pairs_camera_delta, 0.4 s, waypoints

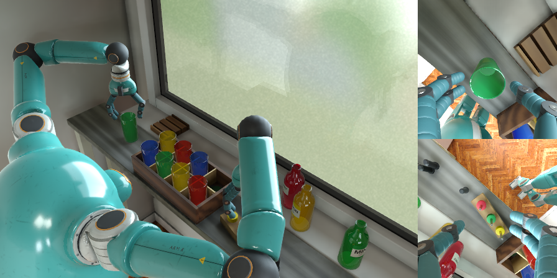R 100 173 974, 2 80 60, -100 -1 4, 69, tips 0 -44 146, 12 42 146, -12 43 146. L -288 -87 1418, 1 78 62, 100 1 -4, 69, tips 0 44 145, 12 -43 147, -12 -42 147. Base. Camera 1868, -1 -78 -62

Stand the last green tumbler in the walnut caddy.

R: position x=+0 y=+0 z=+0 grip=+1 thumb thumb_x=+0 thumb_y=+0 thumb_z=+0 index index_x=+0 index_y=+0 index_z=+0 middle middle_x=+0 middle_y=+0 middle_z=+0 | L: position x=+1 y=+15 z=+12 rotation rx=+0.0 ry=+0.1 rz=-0.1 grip=-5 thumb thumb_x=+0 thumb_y=-4 thumb_z=+0 index index_x=+0 index_y=+4 index_z=+0 middle middle_x=+0 middle_y=+4 middle_z=+0 | base forward=+0 left=+0 turn_left=+0.0
